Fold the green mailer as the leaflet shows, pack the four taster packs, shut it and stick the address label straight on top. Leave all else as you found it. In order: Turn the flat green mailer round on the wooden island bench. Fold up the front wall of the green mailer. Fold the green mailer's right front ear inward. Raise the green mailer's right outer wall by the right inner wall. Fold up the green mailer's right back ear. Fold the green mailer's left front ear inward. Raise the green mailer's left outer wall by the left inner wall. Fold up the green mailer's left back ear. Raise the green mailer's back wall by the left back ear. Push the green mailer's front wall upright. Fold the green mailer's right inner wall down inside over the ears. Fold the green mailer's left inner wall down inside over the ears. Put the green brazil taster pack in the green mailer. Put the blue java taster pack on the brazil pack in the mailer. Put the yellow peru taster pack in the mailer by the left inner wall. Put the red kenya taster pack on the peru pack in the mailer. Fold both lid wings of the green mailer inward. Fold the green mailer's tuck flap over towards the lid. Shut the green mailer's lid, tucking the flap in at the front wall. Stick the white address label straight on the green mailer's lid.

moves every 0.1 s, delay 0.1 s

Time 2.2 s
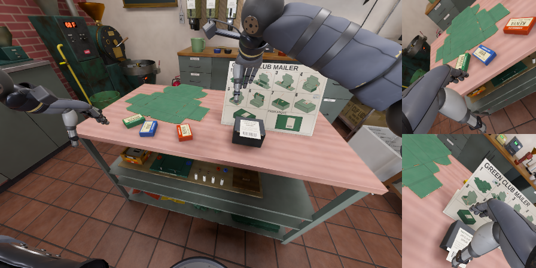C540 R529545360500600500521500598096t515488623i521606624m504606625r487607622l472604602e586525291 L409569334500600500478500402096t515512623i521394624m504394625r487393622l472396602e369577266

hold
R500498500 L500498500
R500494500e500494500 L500494500e500494500
R500488500e500488500 L500488500e500489500
R500483499e501483500 L500483499e500484500
R501479499e500480500 L501479499e500479500
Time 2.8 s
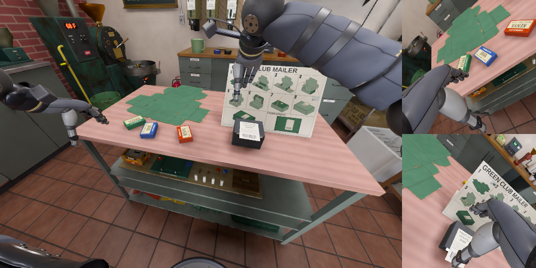C540 R529545360500600500521500598096t515488623i521606624m504606625r487607622l472604602e585526291 L409569334500600500478500402096t515512623i521394624m504394625r487393622l472396602e369577266

R500474500e499477500 L501474500e499474501
R500474500e498476500 L500473500e499473501
R500477500e499477500 L500477500e499477500
R500479500e500479500 L500480500e500480500
R500479500e500479500 L500480500e500480500
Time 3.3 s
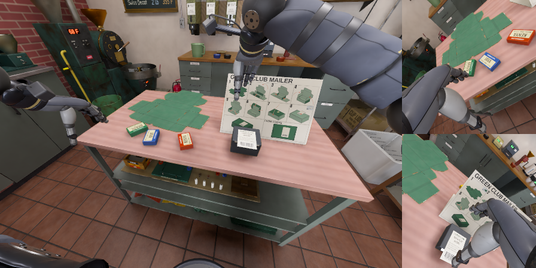C540 R529543360500600500522500598096t515488623i521606624m504606625r487607622l472604602e585525291 L409567334500600500478500402096t515512623i521394624m504394625r487393622l472396602e369576266

R500481500e501480500 L500480500e500481500
R500480499e501480500 L500480500e500480500
R500479499e500479500 L500479500e500479500
R501479500e500479500 L500478500e500479500
R500479500e500479500 L500478499e500479500
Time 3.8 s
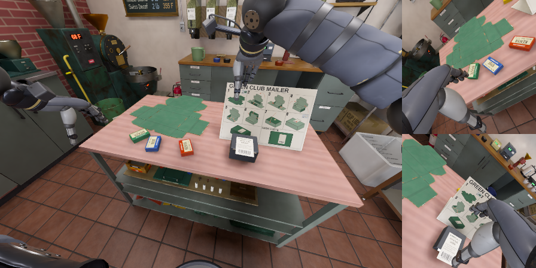C540 R529543360500600500522500598096t515488623i521606624m504606625r487607622l472604602e585525290 L409567334500600500478500402096t515512623i521394624m504394625r487393622l472396602e369576266

R500480500e500479500 L500480500e500480500
R500480500e500480500 L500481500e500481500
R500481500e500481500 L500481500e500481500
R500481500e500481500 L500481500e500481500
R500481500e500481500 L500480500e500480500
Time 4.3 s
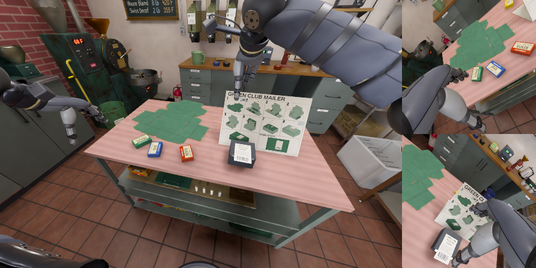C540 R529543360500600500522500598096t515488623i521606624m504606625r487607622l472604602e585525290 L409567334500600500478500402096t515512623i521394624m504394625r487393622l472396602e369576266

R500480500e500481500 L500480500e500481500
R500482499e501482500 L501482499e501482500
R501486499e502483501 L501486499e501486499
R501492500e502489500 L500492500e501492499
Re501496500 L500497500
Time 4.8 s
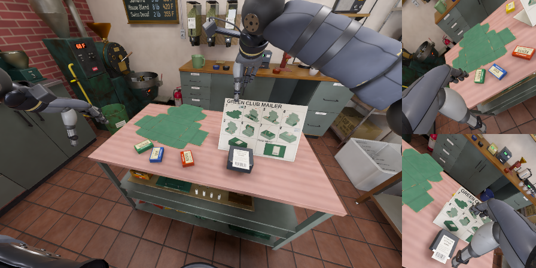C540 R529545360500600500521500598096t515488623i521606624m504606625r487607622l472604602e585526291 L409569334500600500479500402096t515512623i521394624m504394625r487393622l472396602e369577266

hold
hold
hold
hold
B500500504
R500499500 B500500513
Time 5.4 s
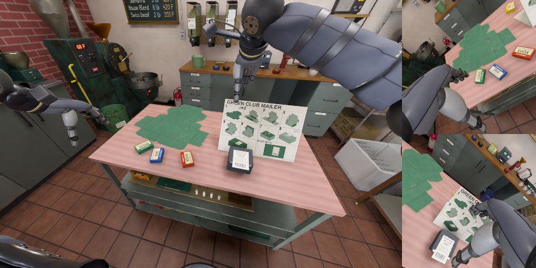C540 R529545360500600500521500598096t515488623i521606624m504606625r487607622l472604602e586525291 L409569334500600500478500402096t515512623i521394624m504394625r487393622l472396602e369577266

B499500526
R498499500 B499500538
R497499499 L498500499 B498500549
L498500499 B498500558
B498500566
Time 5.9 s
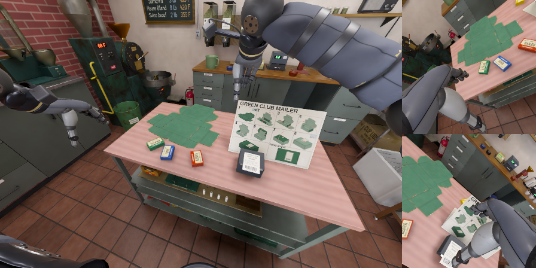C540 R529545360500600500521500598096t515488623i521606624m504606625r487607622l472604602e585525291 L409569334500600500478500402096t515512623i521394624m504394625r487393622l472396602e369577266

R499499500 L499499499 B498500572
B498500575
B498500577
B498500578
B498500576
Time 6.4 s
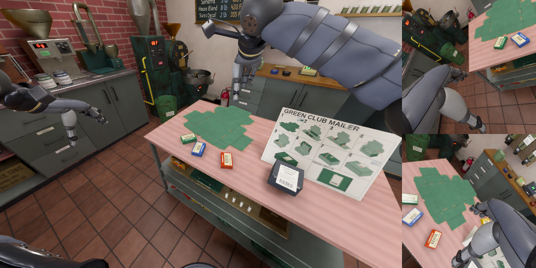C540 R529545360500600500521500598096t515488623i521606624m504606625r487607622l472604602e585525291 L408569334500600500478500402096t515512623i521394624m504394625r487393622l472396602e369577266

B498500572
B498500566
B498500558
R501500499 B498500549
B498500539
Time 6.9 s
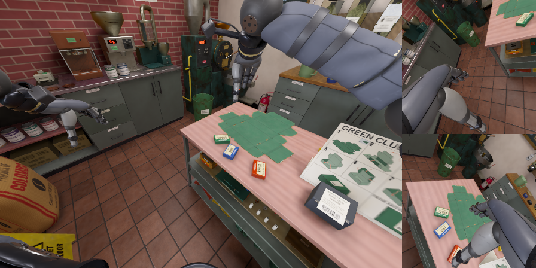C540 R529545360500600500521500598096t515488623i521606624m504606625r487607622l472604602e585525291 L408569334500600500478500402096t515512623i521394624m504394625r487393622l472396602e369577266

R502500500 L502499500 B499500527
R502500500 B500500515
R503500500 L503500501 B502500506
B506500507
B513500514
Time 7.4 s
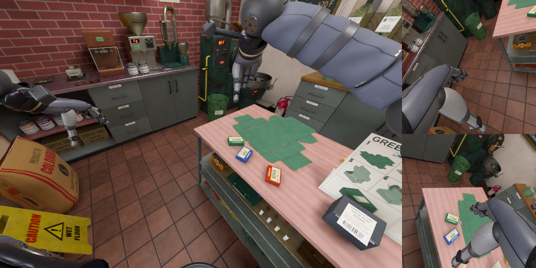C540 R529545360500600500522500598096t515488623i521606624m504606625r487607622l472604602e585525291 L409569334500600500478500402096t515512623i521394624m504394625r487393622l472396602e369577266

B522500524
L498501502 B530501533
R499502504 B536501542
B543502548
R499500500 L499500500 B549502554
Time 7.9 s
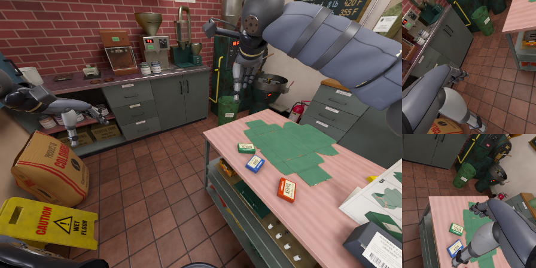C540 R529545360500600500521500598096t515488623i521606624m504606625r487607622l472604602e585525291 L409569334500600500478500402096t515512623i521394624m504394625r487393622l472396602e369577266

B554503561
R499501502 L499501501 B559504566
B564504571
B567505574
R499500501 B569505577
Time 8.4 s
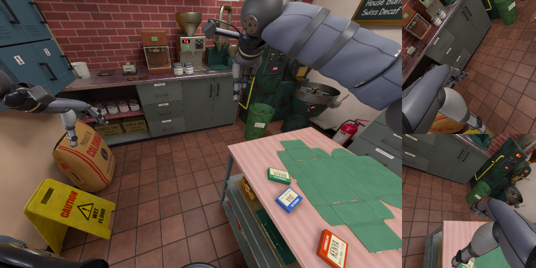C540 R529545360500600500521500598096t515488623i521606624m504606625r487607622l472604602e585525291 L408569334500600500478500402096t515512623i521394624m504394625r487393622l472396602e369577266

B571505579
B572505579
B572506581
B571506579
B569506576
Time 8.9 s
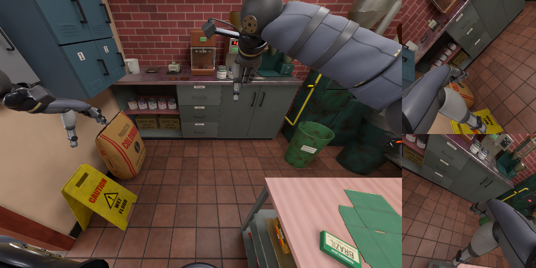C540 R529545360500600500521500598096t515488623i521606624m504606625r487607622l472604602e584525291 L408569334500600500478500402096t515512623i521394624m504394625r487393622l472396602e369577266

B566505572
B563505569
B559504565
B554504560
B549503553
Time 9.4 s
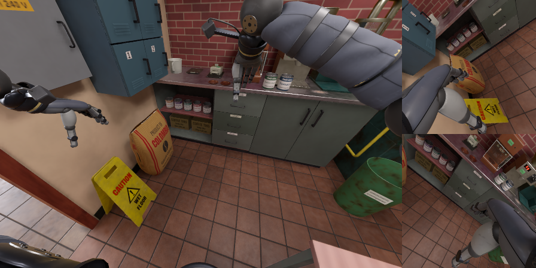C540 R529545360500600500521500598096t515488623i521606624m504606625r487607622l472604602e585525290 L408569334500600500478500402096t515512623i521394624m504394625r487393622l472396602e369577265

R500499498 B543503546
B536502539
L501499499 B528502531
B521502522
R501499497 B514501513
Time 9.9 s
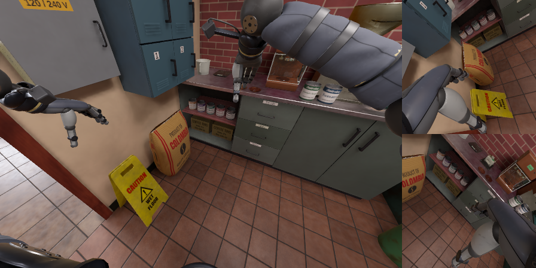C540 R529545360500600500521500598096t515488623i521606624m504606625r487607622l472604602e585525290 L408569334500600500478500402096t515512623i521394624m504394625r487393622l472396602e369577265

R502499497 L501499498 B507501505
hold
hold
L500499499
hold
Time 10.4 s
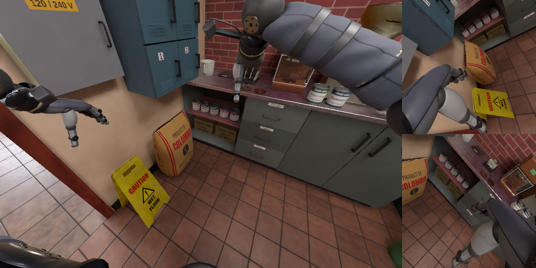C540 R529545360500600500522500598096t515488623i521606624m504606625r487607622l472604602e585525291 L409569334500600500478500402096t515512623i521394624m504394625r487393622l472396602e369577266

hold
hold
hold
hold
hold
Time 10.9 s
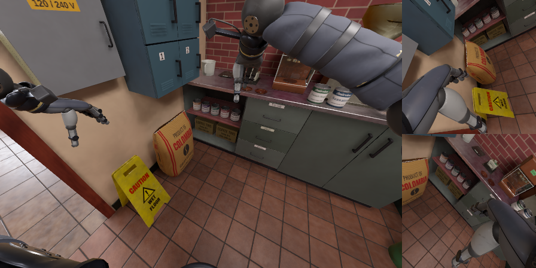C540 R529545360500600500521500598096t515488623i521606624m504606625r487607622l472604602e585525291 L409569334500600500478500402096t515512623i521394624m504394625r487393622l472396602e369576266

B500500500
B501500498
B505500495
B509500490
B513500483
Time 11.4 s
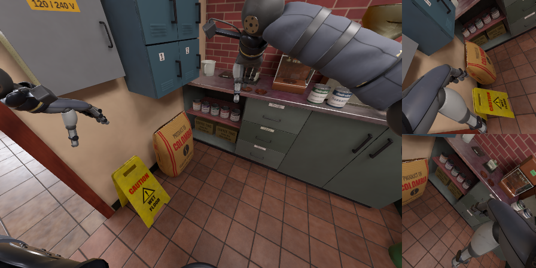C540 R529545360500600500521500598096t515488623i521606624m504606625r487607622l472604602e585525291 L409569334500600500478500402096t515512623i521394624m504394625r487393622l472396602e369577266

B516500477
R502501501 L502500501 B520499472
R502500500 B524499468
B528499463
B532498459
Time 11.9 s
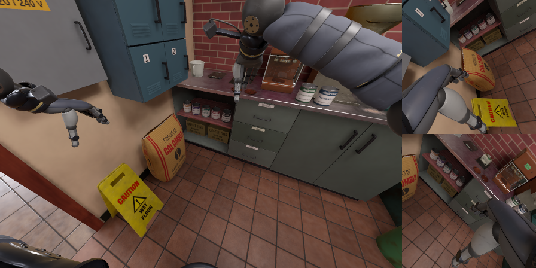C540 R529545360500600500521500598096t515488623i521606624m504606625r487607622l472604602e585525290 L409569334500600500478500402096t515512623i521394624m504394625r487393622l472396602e368576264

L501500502 B535498453
B538497451
B542497448
R502500500 B546496446
B549496444
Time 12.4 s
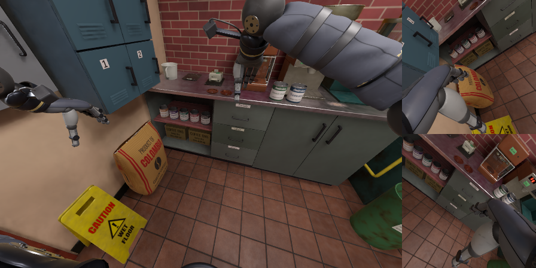C540 R529545360500600500521500598096t515488623i521606624m504606625r487607622l472604602e584525290 L409569334500600500478500402096t515512623i521394624m504394625r487393622l472396602e368576261

B551496442
B554496441
R501500499 B557495438
B560495435
L502500501 B562495434
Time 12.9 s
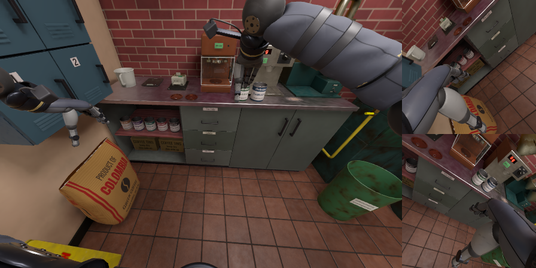C540 R530545360500600500521500598096t515488623i521606624m504606625r487607622l472604602e584525290 L409569334500600500478500402096t515512623i521394624m504394625r487393622l472396602e368576259

B564495433
B566494431
B568494429
B569494427
B571494426
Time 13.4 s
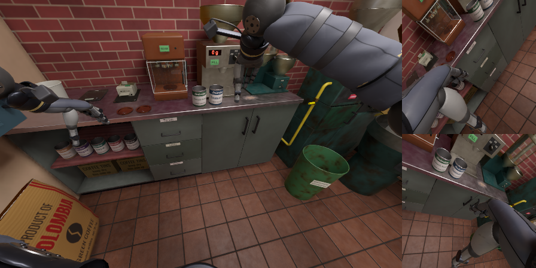C540 R530545360500600500521500598096t515488623i521606624m504606625r487607622l472604602e583525289 L409569334500600500478500402096t515512623i521394624m504394625r487393622l472396602e367576259

B572494424
R502500499 B573494422
B574493420
B575493420
B576494421
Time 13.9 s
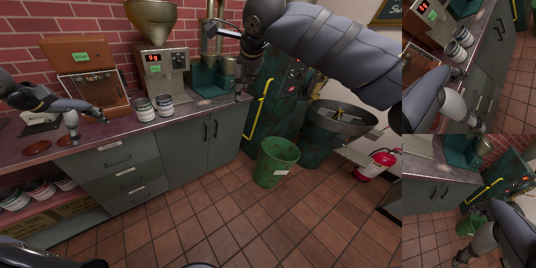C540 R530545359500600500521500598096t515488623i521606624m504606625r487607622l472604602e583525289 L409569334500600500478500402096t515512623i521394624m504394625r487393622l472396602e367576257

B576494422
B576494420
B575493419
B575494420
B575494423
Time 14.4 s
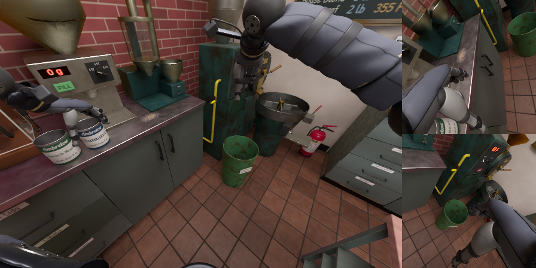C540 R530545359500600500521500598096t515488623i521606624m504606625r487607622l472604602e583525289 L409569334500600500478500402096t515512623i521394624m504394625r487393622l472396602e367576257

B574494424
B573494423
B572494425
R502499499 B571495427
B570495429
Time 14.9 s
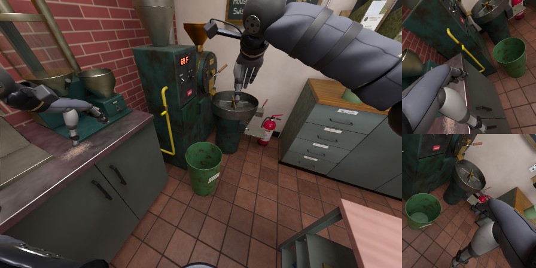C540 R530545359500600500521500598096t515488623i521606624m504606625r487607622l472604602e583525289 L409569334500600500478500402096t515512623i521394624m504394625r487393622l472396602e367576258

B568495430
B566496431
B564496435
B562496436
B560497438
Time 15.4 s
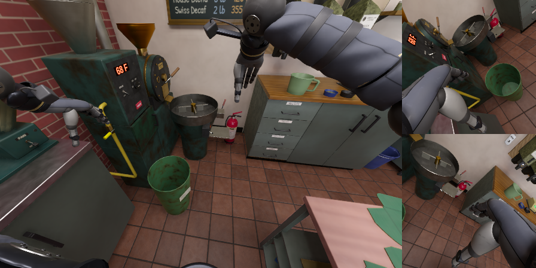C540 R530545359500600500521500598096t515488623i521606624m504606625r487607622l472604602e583525289 L409569334500600500478500402096t515512623i521394624m504394625r487393622l472396602e367576259

B557497442
B555497443
B552498445
B549498450
B546498452
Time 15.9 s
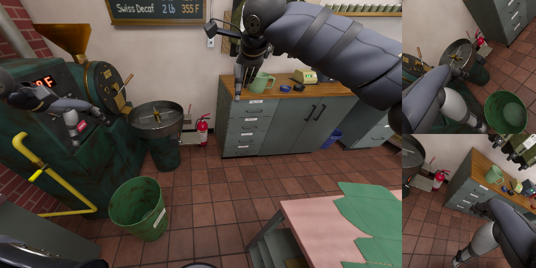C540 R530545359500600500521500598096t515488623i521606624m504606625r487607622l472604602e584525289 L409569334500600500478500402096t515512623i521394624m504394625r487393622l472396602e367576260

B543498454
R500500499 B540499459
L500499498 B537499463
R499499499 B533499466
B529499468
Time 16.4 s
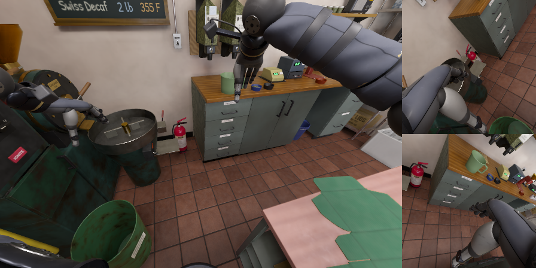C540 R530545360500600500521500598096t515488623i521606624m504606625r487607622l472604602e584525290 L409569334500600500478500402096t515512623i521394624m504394625r487393622l472396602e368576262

B526500473
B522500478
L499500499 B518500481
B515500483
R498499498 L499499498 B511500487
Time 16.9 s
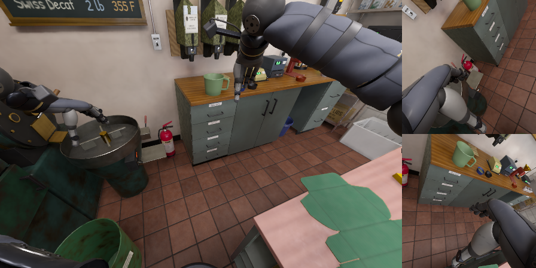C540 R529545360500600500521500598096t515488623i521606624m504606625r487607622l472604602e585525290 L409569334500600500478500402096t515512623i521394624m504394625r487393622l472396602e368576264

R499500499 B507500491
B503500494
hold
hold
hold
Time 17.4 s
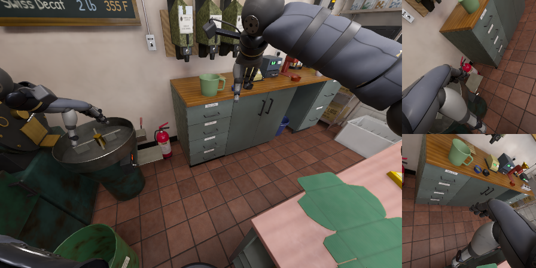C540 R529545360500600500521500598096t515488623i521606624m504606625r487607622l472604602e586525291 L409569334500600500478500402096t515512623i521394624m504394625r487393622l472396602e369576266

hold
hold
hold
hold
hold
B494500494
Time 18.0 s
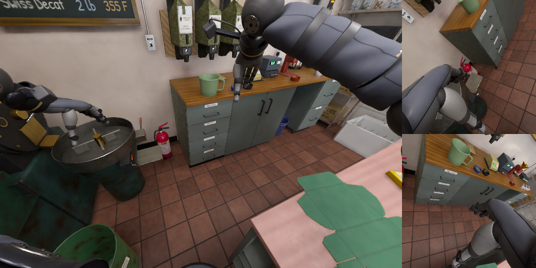C540 R529545360500600500521500598096t515488623i521606624m504606625r487607622l472604602e586525291 L409569334500600500478500402096t515512623i521394624m504394625r487393622l472396602e369576266

B486500484
B481500477
B487500482
B495500487
B501500484
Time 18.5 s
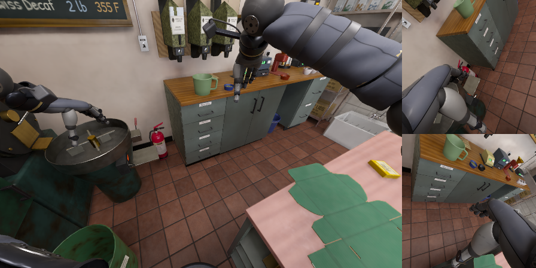C539 R529544360500600501521499598096t515488623i521606624m504606625r487607622l472604602e585525293 L409568335500600500478500402096t515512623i521394624m504394625r487393622l472396602e369577267

B503500471
R502501501 L501501502 B504500457
L503498498 B504500444
L504497498 B504500436
R502500500 B504500430
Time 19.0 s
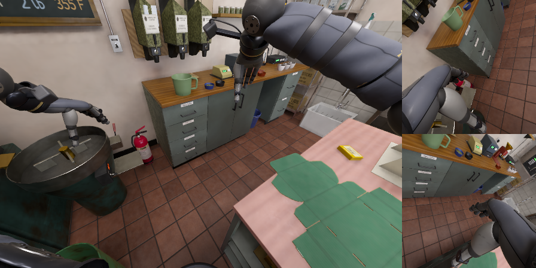C540 R530545359500600500522500598096t515488623i521606624m504606625r487607622l472604602e584525293 L409569334500600500478500402096t515512623i521394624m504394625r487393622l472396602e368576263

B504500428
B504500428
B504500433
B504500441
B503500451
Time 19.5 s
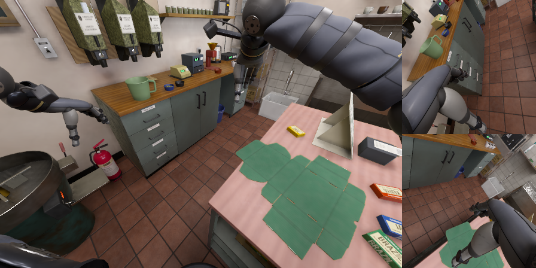C540 R530545360500600500521500598096t515488623i521606624m504606625r487607622l472604602e584525292 L409568334500600500478500402096t515512623i521394624m504394625r487393622l472396602e368576263

B502500464
L498501499 B501500478
R498499499
R497499499 L498500498
hold
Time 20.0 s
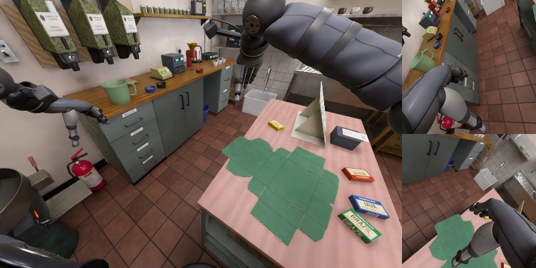C540 R529545360500600500521500598096t515488623i521606624m504606625r487607622l472604602e586525290 L409569334500600500478500402096t515512623i521394624m504394625r487393622l472396602e369576266

hold
hold
hold
hold
R500500500
hold
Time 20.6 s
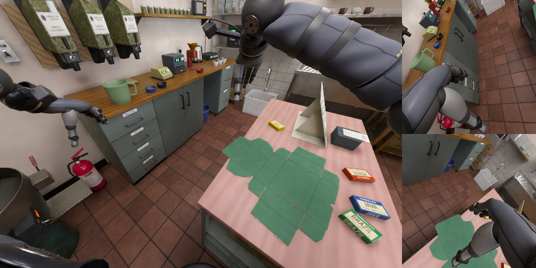C540 R529545360500600500521500598096t515488623i521606624m504606625r487607622l472604602e586525291 L409569334500600500478500402096t515512623i521394624m504394625r487393622l472396602e369576266

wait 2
L501501500
L501504502499500498500
L502508504498499497500e503507503
L504512507498499495500e504510503
L507516509497499494500e506513505
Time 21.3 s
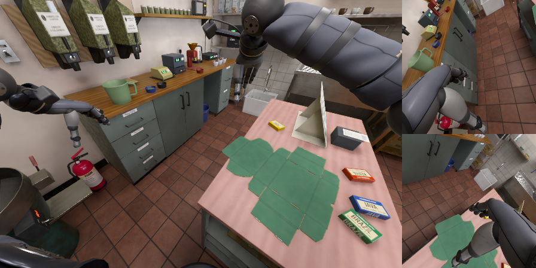C540 R529545360500600500521500598096t515488623i521606624m504606625r487607622l472604602e586525291 L409570335503600498479499402096t515512623i521394624m504394625r487393622l472396602e370578266

L509519510496498493500e508516507
L512522512496498492500e510518509
L517525514495499491500e512521511
L522527516494500490500e514521513
L528529517493500490500e517522515
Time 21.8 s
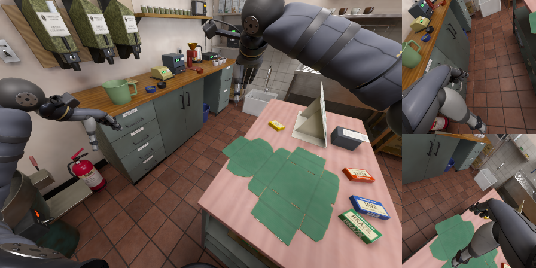C540 R529545360500600500522500598096t515488623i521606624m504606625r487607622l472604602e586525291 L416581341517598491481494402096t515512623i521394624m504394625r487393622l472396602e374587270

L535531518493501490500e520523518
L542531518493502491500e523523520
L549530517493503491500e526521523
L557529516493504492500
L564527514493505493500
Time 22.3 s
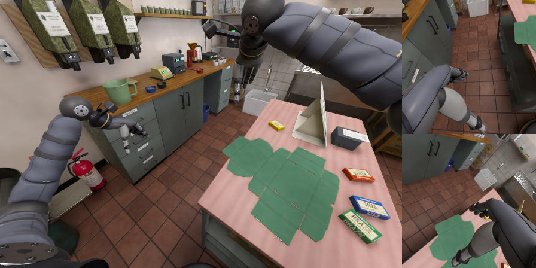C540 R529545360500600500521500598096t515488623i521606624m504606625r487607622l472604602e586525291 L437597350533591477476485404096t515512623i521394624m504394625r487393622l472396602e385598281

L570524511494506495500e536513528
L575521507495508496500e537509529
L578517502496509498500e539505530
L579514497497509500500e541501530
L579511493498510501500e542497528
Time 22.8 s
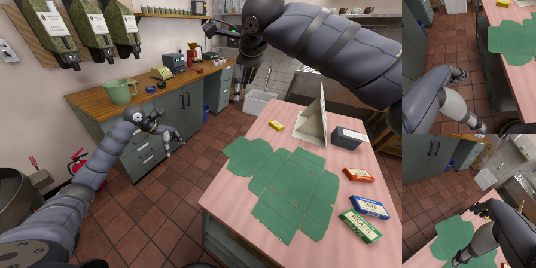C540 R529545360500600500521500598096t515488623i521606624m504606625r487607622l472604602e586525291 L475610354536585462462476411096t515512623i521394624m504394625r487393622l472396602e405604297

L577510488500510503500e543493527
L574509485502510505500e542489526
L569508482503510506500e541486523
L563507480505510506500e540484520
L557507479507510507500e538482518
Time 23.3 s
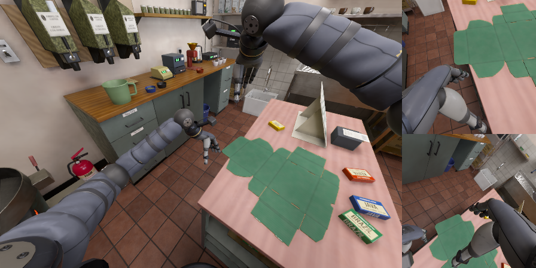C540 R529545360500600500521500598096t515488623i521606624m504606625r487607622l472604602e585525291 L515615348521587456447472420096t515512623i521394624m504394625r487393622l472396602e428599312

L550507480507509508500e537481515
L543507481508508508500e534480512
L536508483509507507500e530479510
L530508486509506507500e527480508
L525507488509505506500e525481506
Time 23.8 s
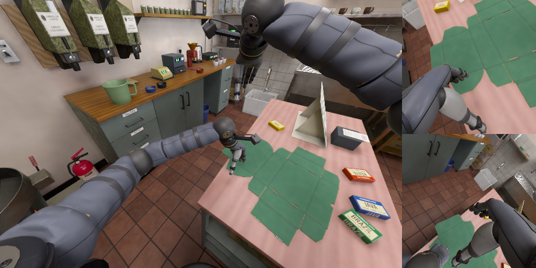C540 R529545360500600500521500598096t515488623i521606624m504606625r487607622l472604602e585525291 L540620338501594466438474426096t515512623i521394624m504394625r487393622l472396602e447589320

L520506491508505506500e522483504
L516505493507504505500e518486502
L512504495507503504500e515487502
L508503496506503503500e511491501
L505502498504502502500e508493501
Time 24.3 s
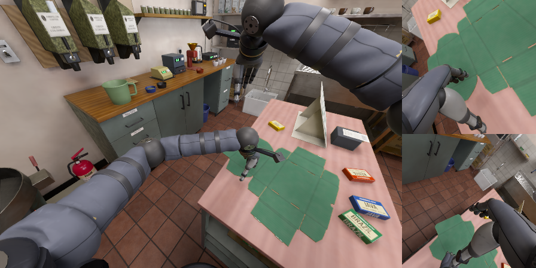C540 R529545360500600500521500598096t515488623i521606624m504606625r487607622l472604602e585525291 L550624334489597481435478427096t515512623i521394624m504394625r487393622l472396602e459580322

L503502498502501501500
hold
hold
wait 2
R498501499500500501500
R496502499499500504500
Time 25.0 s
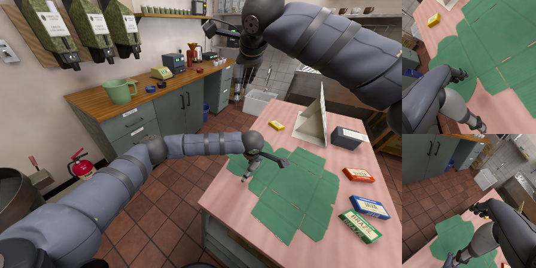C540 R529545360500600500522500598096t515488623i521606624m504606625r487607622l472604602e585525291 L552624334486598485434480428096t515512623i521394624m504394625r487393622l472396602e461578322

R493504499498501507500e502502500
R490505499497501511500e502503501
R486506498496501514500e504504500
R483506497494502517500e504505500
R481506496493503519500e504507501
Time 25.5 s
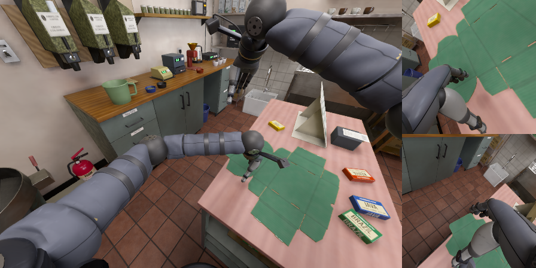C540 R523548358481598494522510597096t515488623i521606624m504606625r487607622l472604602e587527291 L552624334486598485434479428096t515512623i521394624m504394625r487393622l472396602e461578322

R478504495491504523500e505509501
R476502495490505526500e506509501
R475498494488506528500e506510501
R474494494485508531500e506511501
R475488495483510534500e507512501
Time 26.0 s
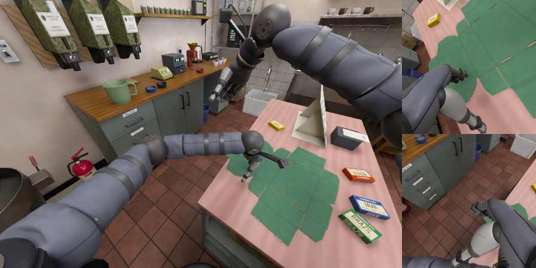C540 R508548355439577481520539590096t515488623i521606624m504606625r487607622l472604602e589531291 L552624334486598485434479428096t515512623i521394624m504394625r487393622l472396602e461578322

R477483496480511535500e508514500
R481477498477512537500e508513500
R485472502473513539500e508515500
R490467506469514540500e507518501
R494465510464514541500e506517500
